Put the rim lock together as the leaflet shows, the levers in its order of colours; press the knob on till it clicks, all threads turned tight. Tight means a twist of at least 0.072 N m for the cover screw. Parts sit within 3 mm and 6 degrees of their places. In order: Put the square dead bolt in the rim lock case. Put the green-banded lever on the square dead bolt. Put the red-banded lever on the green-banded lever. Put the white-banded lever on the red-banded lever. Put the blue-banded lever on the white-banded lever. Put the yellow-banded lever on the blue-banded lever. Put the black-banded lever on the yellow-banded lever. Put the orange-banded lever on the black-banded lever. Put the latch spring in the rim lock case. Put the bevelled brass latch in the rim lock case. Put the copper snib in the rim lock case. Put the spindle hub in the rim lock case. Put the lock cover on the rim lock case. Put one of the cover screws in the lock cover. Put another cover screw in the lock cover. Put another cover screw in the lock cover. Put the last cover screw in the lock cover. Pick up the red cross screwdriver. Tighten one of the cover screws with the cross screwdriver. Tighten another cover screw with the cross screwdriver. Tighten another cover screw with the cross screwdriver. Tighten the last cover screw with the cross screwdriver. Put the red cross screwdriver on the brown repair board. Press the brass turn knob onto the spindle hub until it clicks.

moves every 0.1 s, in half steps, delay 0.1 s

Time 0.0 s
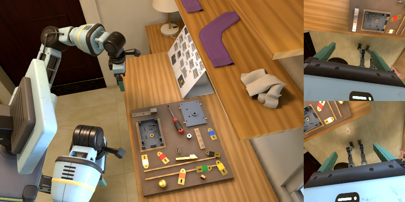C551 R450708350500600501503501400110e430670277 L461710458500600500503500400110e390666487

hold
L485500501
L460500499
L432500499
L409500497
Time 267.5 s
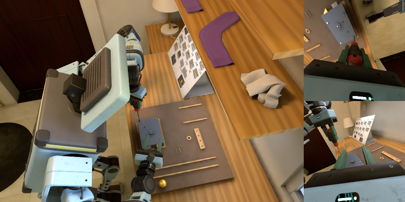C551 R494736396521505598598500479046e461730269 L473737441501600501407500538033e466693517

L500500500498386500500
L502500500498384500500
L502498500500384500500e484468502
L500498500500386500500
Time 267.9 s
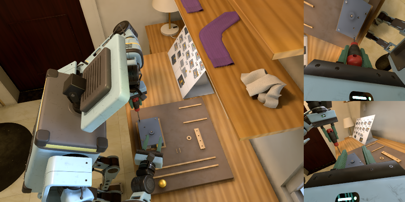C551 R494736396521505598598500479046e461730269 L473737441500600501411501454033e463687518

L500498500500386498500
L500500500500386498500e484472502
L500500500498386500500
L500500500498386500500e480470498
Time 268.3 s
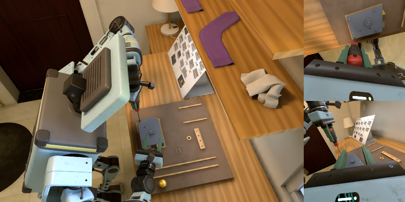C551 R494736396521505598598500479046e461730269 L473737441500600501478501402033e460680517

L500500502500392500500
L500504500500432500500
L500510500e506510503
hold
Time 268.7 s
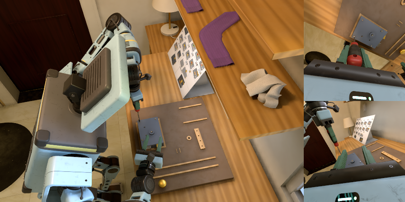C551 R494736396521505598598500479046e461730269 L473737442500600500540500408033e457675517

L500504500500500500500
hold
hold
L500506500500536500500e518534506
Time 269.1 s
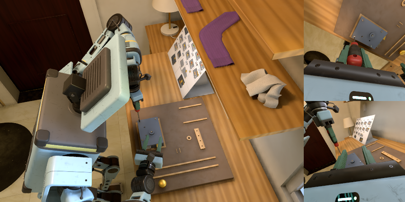C551 R494736396521505598598500479046e461729269 L473738441500600501540500408033e458676517

L500506500500574500500
L502506500500598502500
L500506500500612502500
L500506500500620500500e516532502
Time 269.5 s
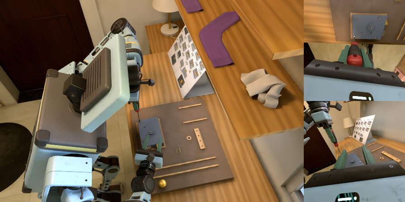C551 R494736396521505598598500479046e461730269 L473738441500600501485501401033e461683518

L500506500500620500500e510520501
L500506500500614500500e508516499
L500506500500610500500
L500506500500610500500e512528499
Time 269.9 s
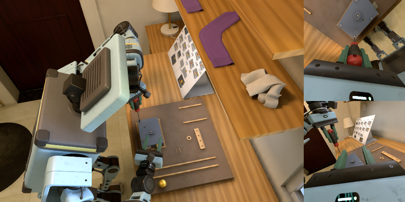C551 R494736396521505598598500479046e461729269 L473738441500600501415501447033e464687517

L500506500500616500500
L500506500500620500500e512530497
L500506500502620500500
L500506500500620500500e510528499
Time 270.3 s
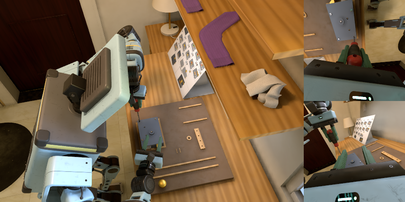C551 R494736396521505598598500479046e461730269 L473738441501600501405500531033e466693517

L500506500500620500500
L500506500500620500500
L502506500500622502500e511532495
L502506500500622502500
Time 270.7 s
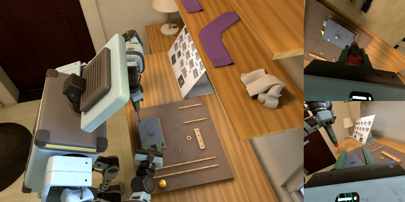C551 R494736396521505598598500479046e461729269 L473738441502600501464499593033e469699516

L500506500500620500500
L500506500500620500500e508530497
L500506500500620500500
L500506500500620500500
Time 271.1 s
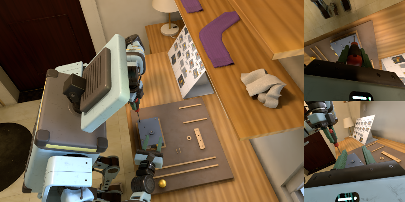C551 R494736396521505598598500479046e461730269 L473738441501600501551498586033e471705515

L500506500500620500500e507528493
L500502500500586502500
L500496500e507518491
L500494500500474500500
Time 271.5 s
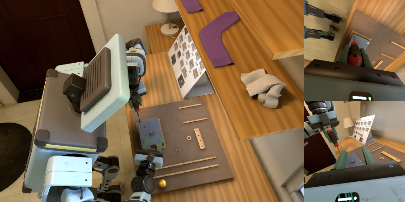C551 R494736396521505598598500479046e461729269 L473738441501600500594498533033e473710513

L500494500500422500500
L500496500498394498500
L500500500498386498500
L500500500500386500500e489466511
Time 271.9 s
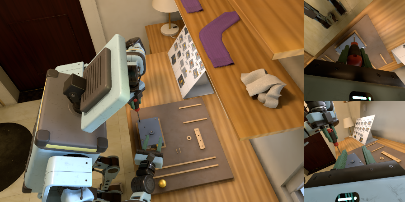C551 R494736396521505598598500479046e461730269 L473737441502600500559498581033e472709514

L500500500500384500500
L500500500500384498500
L500500500500386498500
L500498500498386500500e487470507
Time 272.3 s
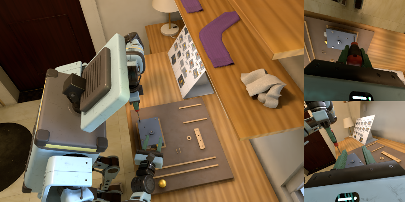C551 R494736396521505598598500479046e460729269 L473737441502600502476499597033e470702515

L500498500498386500500
L500498500500384500500
L502500500500384500500e488470503
L502500500500386498500
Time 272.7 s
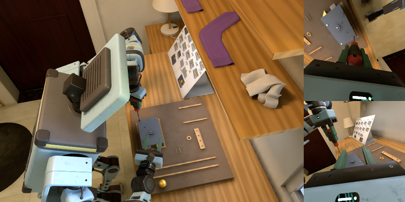C551 R494736396521505598598500479046e461729269 L473737441501600502410500544033e468696516

L500498500500386498500
L500498500498384500500
L500500500498384500500e483470504
L500500500500384500500
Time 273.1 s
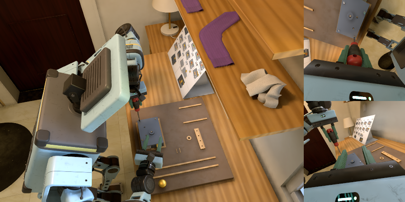C551 R494736396521505598598500479046e461730269 L473737441500600501409501460033e465690517

L500498500500386500500
L500500500498386498500e484474502
L500500502500386498500
L500498500500384500500e482468500
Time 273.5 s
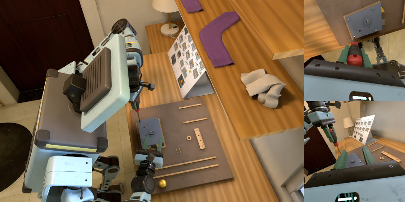C551 R494736396521505598598500479046e461730269 L473737441501600501472501404033e462684518

L500498500498386500500
L500504500498420498500
L500510500500466500500
L500510500
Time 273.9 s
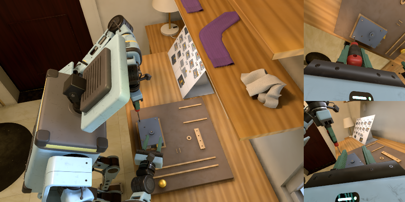C551 R494736396521505598598500479046e461730269 L473737442501600500539500408033e459679518

hold
hold
L500506500500534500500
L500506500500570500500e510516501
L500506500500596500500
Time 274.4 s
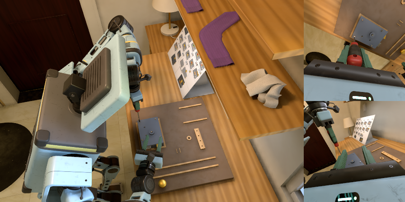C551 R494736396521505598598500479046e461730269 L473738441500600501531500405033e459679517

L500506500500608500500
L500506500500614500500e514530501
L502506500500616502500
L500506500500616502500e514528499
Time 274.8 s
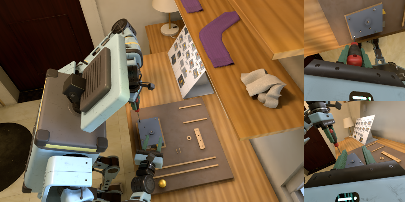C551 R494736396521505598598500479046e461730269 L473738441501600501457501410033e462685518

L500506500500616500500
L500506500500616500500
L500506500500616500500e512528497
L500506500500616500500
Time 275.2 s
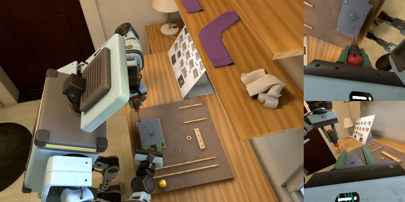C551 R494736396521505598598500479046e461729269 L473738441501600501403501474033e465691517

L500506500500616500500
L500506500500616500500
L500506500500618500500e511528493
L500506500500616500500
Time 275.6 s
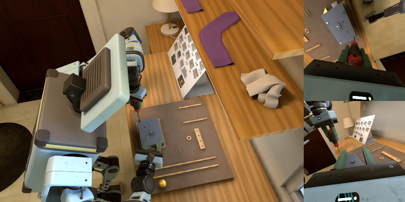C551 R494736396521505598598500479046e461729269 L473738441501600501417500556033e468697517

L500506500500616500500
L500506500500616500500e509526495
L500506500500616500500
L500506500500616500500
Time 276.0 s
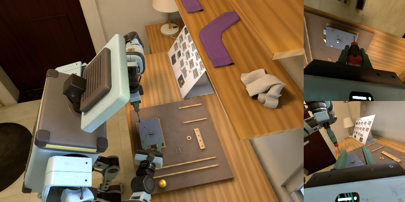C551 R494736396521505598598500479046e461729269 L473738441502600501489499599033e470702516

L502506500500616502500e509532493
L502506500500616502500
L500506500500610500500
L500506500500570500500
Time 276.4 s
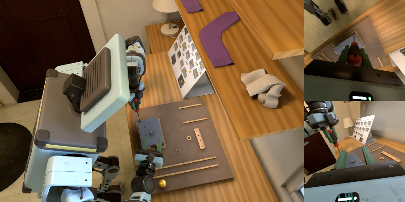C551 R494736396521505598598500479046e461730269 L473738441501600501568498574033e472708514

L500506500500528500500
hold
hold
L500504500500494500500e493482509
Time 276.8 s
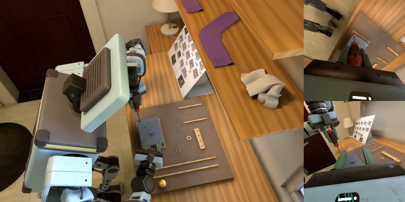C551 R494736396521505598598500479046e461729269 L473738441502600501586498551033e473710513

L500504500500482500500e491476511
L500500500500484500500
L500496500
L500490500
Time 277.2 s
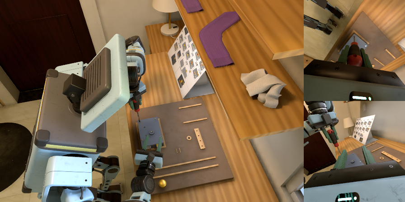C551 R494736396521505598598500479046e461729269 L473738441502600501581498558033e472707514

L500488500500492500500
L500484500500450500500
L500482498498406498500
L501484494498388498500e490458501
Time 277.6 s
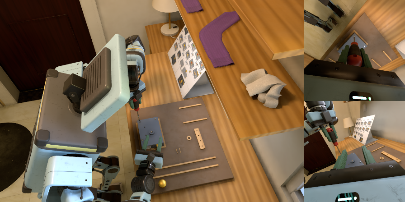C551 R494736396521505598598500479046e461730269 L473735441501600501571498571033e471704514

L501488488500384500500e492454497
L504490480500384500500
L505494472500384498500
L505496468498384498500
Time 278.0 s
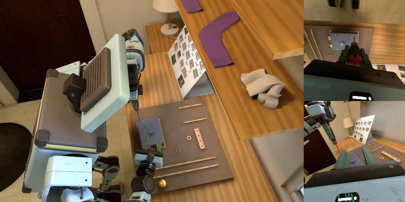C551 R494736396521505598598500479046e461730269 L473733439501600501492499600033e470695513

L506496464498382500500e502460476
L506498462498382500500e501454468
L506500460500382500500e502454464
L506500458500384498500e502456462
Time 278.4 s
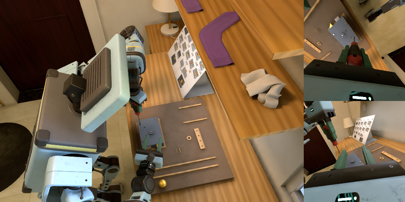C551 R494736396521505598598500479046e461730269 L475732431501600502418500557033e471687507

L506500458498384498500e498456462
L506502458498384498500e498460464
L506504462498384500500e496462463
L505504466498384500500e491460465
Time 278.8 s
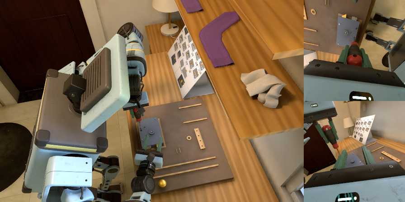C551 R494736396521505598598500479046e461730269 L476732422501600502404501472033e471677498

L505504468498382500500e487460467
L503504474498382500500e485462470
L502504482500388498500
L501504490500414498500e497488488
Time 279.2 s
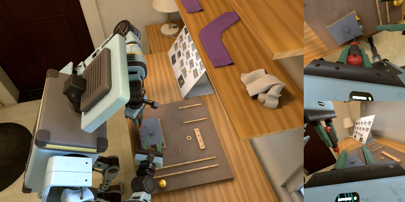C551 R494736396521505598598500479046e461730269 L477734415500600501461501408033e469668491

L501504494500444500500e512516499
L502502498498470500500
hold
hold
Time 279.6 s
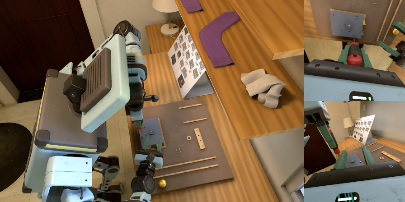C551 R494736396521505598598500479046e461730269 L478735414500600500507500400033e469668490

hold
L498504500e508512499
L498510500502500502500e514520499
L500512500e514520499
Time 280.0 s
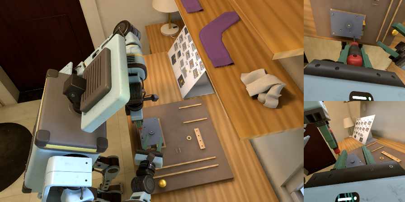C551 R494736396521505598598500479046e461730269 L477735414501600500508500400033e470669490

L500508500e512518501
L500508500
L500508500
L500506502
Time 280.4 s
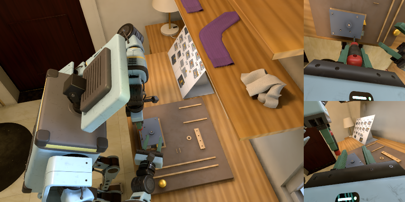C551 R494736396521505598598500479046e461730269 L477737413500600501508501400033e472673490

hold
hold
L500506500500534500500
L500506500500568500500
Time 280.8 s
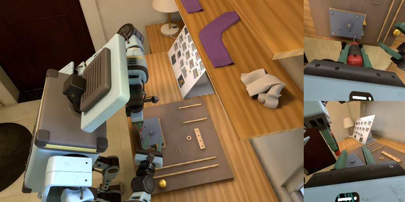C551 R494736396521505598598500479046e461730269 L477737414500600500508500400033e472673490

L500506500502592500500e518530500
L500506500502606502500
L500506500502614502500e518536498
L500506500500614502500
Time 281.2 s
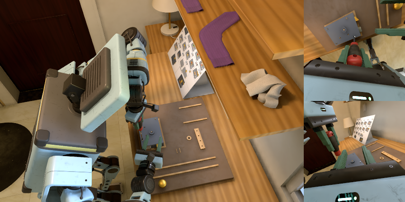C551 R494736396521505598598500479046e461729269 L477737413500600501447501415033e476679490

L500506502500614502500e516538500
L500506502500614502500
L500506500500614500500e513530495
L500506500502614500500
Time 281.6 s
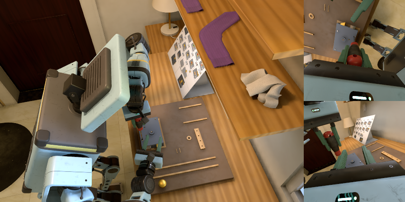C551 R494736396521505598598500479046e461730269 L477737413500600501401500485033e479687490

L500506500502614500500
L500506500500614502500e511532493
L500506502500616502500
L500506502500616500500
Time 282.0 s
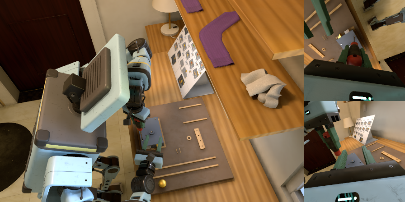C551 R494736396521505598598500479046e461730269 L477737413501600501423500564033e482693489

L500506500502614500500e509528495
L500506500502614502500
L500506500502614502500
L500506500500614502500e506530497
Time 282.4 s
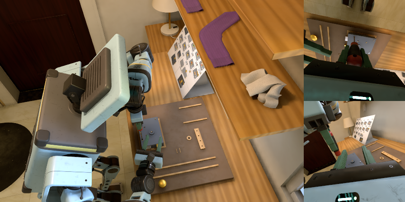C551 R494736396521505598598500479046e461730269 L477737413502600501499499600033e484700488

L500506502500614502500
L500506500500614502500
L500506500502614502500
L500504500502606502500e505522494
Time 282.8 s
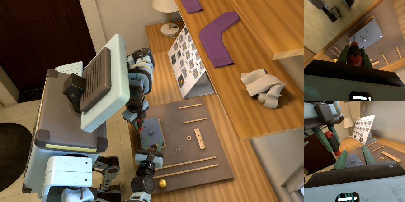C551 R494736396521505598598500479046e461730269 L477737413502600500575499567033e485706486

L500500500500566502500e500500504
L500494500500516500500
L500492500500456500500e495474506
L500496500500410500500e495472510
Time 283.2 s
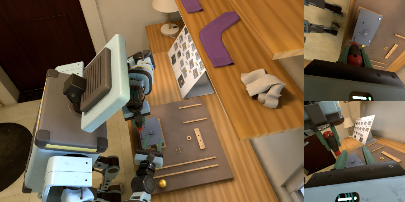C551 R494736396521505598598500479046e461729269 L477736413501600500597499524033e485707486

L500498502500390498500
L500500500500386498500
L500498500498386500500e491468507
L500500500498386500500
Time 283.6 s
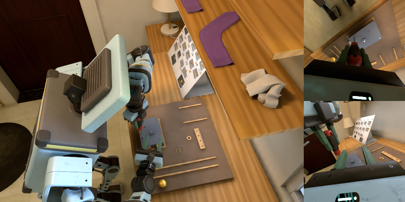C551 R494736396521505598598500479046e461730269 L477736413502600501553498585033e484701487

L500500500500386498500
L500500500500384500500e489466505
L500498500500386500500
L500498500500386500500
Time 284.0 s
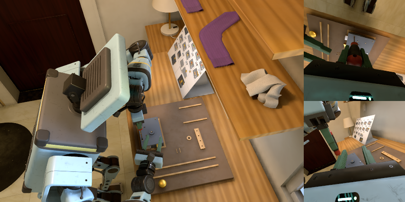C551 R494736396521505598598500479046e461730269 L477736413501600501469499595033e482694489

L500500498500384498500e490470503
L500500500500384498500
L500498500500386500500e485464505
L500498500500386500500
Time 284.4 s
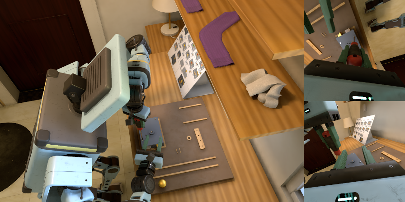C551 R494736396521505598598500479046e461730269 L477736413501600502407500538033e479687490

L500500500500384498500
L500500500500384498500e482464502
L500498500498386500500
L500498500498386500500e478460502
